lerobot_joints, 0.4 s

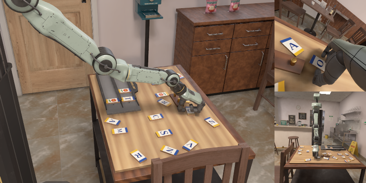R joints -16 38 37 -6 -37 18, 777 206 17, 1 9 -100, 100 5 1, 31, tips 21 21 131, 21 91 133, 8 53 90, -14 49 80. Torso joints 755. Base. Camera 470 -1107 944, 2 85 -52, 100 -1 1
{"j1.pos": -15.6, "j2.pos": 37.5, "j3.pos": 36.8, "j4.pos": -6.4, "j5.pos": -36.6, "j6.pos": 18.3, "grip.pos": 27, "thumb_x.pos": 21.5, "thumb_y.pos": 21.5, "thumb_z.pos": 130.8, "index_x.pos": 21.3, "index_y.pos": 91.3, "index_z.pos": 132.5, "middle_x.pos": 7.9, "middle_y.pos": 52.8, "middle_z.pos": 89.6, "ring_x.pos": -13.7, "ring_y.pos": 48.7, "ring_z.pos": 79.7, "t1.pos": 755.2, "forward.pos": 0.0, "left.pos": 0.0, "turn_left.pos": 0.0}

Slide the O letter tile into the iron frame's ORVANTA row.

{"j1.pos": -15.7, "j2.pos": 39.7, "j3.pos": 30.4, "j4.pos": -7.2, "j5.pos": -32.5, "j6.pos": 19.3, "grip.pos": 27, "thumb_x.pos": 21.5, "thumb_y.pos": 21.0, "thumb_z.pos": 131.2, "index_x.pos": 20.8, "index_y.pos": 91.7, "index_z.pos": 132.8, "middle_x.pos": 7.9, "middle_y.pos": 52.8, "middle_z.pos": 89.6, "ring_x.pos": -13.7, "ring_y.pos": 48.7, "ring_z.pos": 79.8, "t1.pos": 755.0, "forward.pos": 0.0, "left.pos": 0.0, "turn_left.pos": 0.0}
